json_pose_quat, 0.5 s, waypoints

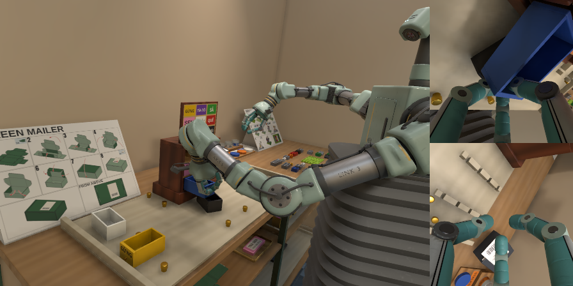R 523 -386 237, 55 31 -77, 83 -25 49, 24, tips 0 -20 146, 17 10 147, -17 10 146. L 577 33 90, -10 -49 -86, 74 -62 26, 3, tips 0 12 147, 1 -7 144, -9 -3 146. Base. Camera 388 837 456, 22 -95 -24, -97 -24 9
{"right": {"position": [0.523, -0.386, 0.237], "rotation": [0.063, 0.719, 0.608, 0.330], "gripper": 0.024, "thumb": [0.000, -0.020, 0.146], "index": [0.017, 0.010, 0.147], "middle": [-0.017, 0.010, 0.146]}, "left": {"position": [0.577, 0.033, 0.090], "rotation": [0.213, 0.888, 0.380, -0.150], "gripper": 0.003, "thumb": [0.000, 0.012, 0.147], "index": [0.001, -0.007, 0.144], "middle": [-0.009, -0.003, 0.146]}, "base": [0.000, 0.000, 0.000]}

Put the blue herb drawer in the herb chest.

{"right": {"index": [0.017, 0.010, 0.146], "middle": [-0.017, 0.010, 0.147]}, "left": {"position": [0.585, 0.030, 0.090], "rotation": [0.213, 0.888, 0.380, -0.149], "gripper": 0.010, "thumb": [0.001, -0.010, 0.134], "index": [-0.012, 0.012, 0.129], "middle": [0.011, 0.007, 0.132]}}
